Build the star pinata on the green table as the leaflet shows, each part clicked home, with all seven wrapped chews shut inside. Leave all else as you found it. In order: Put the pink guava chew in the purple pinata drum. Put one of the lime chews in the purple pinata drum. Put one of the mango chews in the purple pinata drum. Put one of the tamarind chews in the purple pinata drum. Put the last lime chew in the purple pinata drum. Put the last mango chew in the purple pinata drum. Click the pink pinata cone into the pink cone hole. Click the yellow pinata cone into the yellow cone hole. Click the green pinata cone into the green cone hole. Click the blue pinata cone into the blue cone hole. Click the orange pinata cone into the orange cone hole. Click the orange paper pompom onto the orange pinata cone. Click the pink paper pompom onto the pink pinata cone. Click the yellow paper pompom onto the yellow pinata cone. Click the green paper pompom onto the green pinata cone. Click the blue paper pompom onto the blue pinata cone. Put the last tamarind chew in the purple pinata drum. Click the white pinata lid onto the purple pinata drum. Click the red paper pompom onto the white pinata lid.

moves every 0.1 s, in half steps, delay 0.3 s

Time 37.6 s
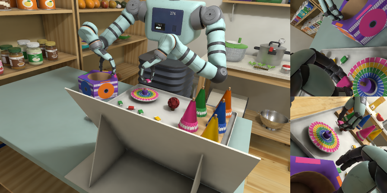C527 R455585481500600500587500450063t513501605i518577606m503577606e435570557 L505589472502600496591500542016t513478605i518449606m504449605e590579477

R423488529500536500500e481494540 L403492522497504502500e416458485
R424488531501536502500e485494538 L404492523497504502500e420434466
R424488531501536502500e487492534 L404492520498504501500e421422467
R424488531500536500500e489492532 L406494519498504501500e419436496
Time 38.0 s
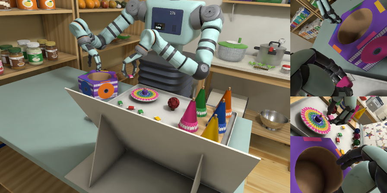C527 R437583488500600500570500429066t513500605i518578606m503578606e430569567 L483587476503600494592499539016t513478605i518449606m504449605e568575477

R424488531500536500500e489492530 L409502517496504501500e422456521
R426488530501536502500e488490525 L418516516494504502500
R427488529500534503500e490490521 L450548506493504500500
R433488527500532503500e493490517 L485578493490504500500
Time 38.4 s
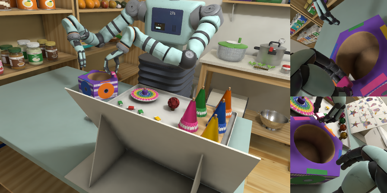C527 R420581495501600500548500412066t513500605i518578606m503578606e427568576 L461586481504600492593499537016t513478605i518449606m504449605e550561472

R447490522501526502500e494492512 L504584488490502500500
R463490516501518502500 L510576486493500500500
R480494509501510502500 L509558489494500499500
R495496503 L508540494494500499500
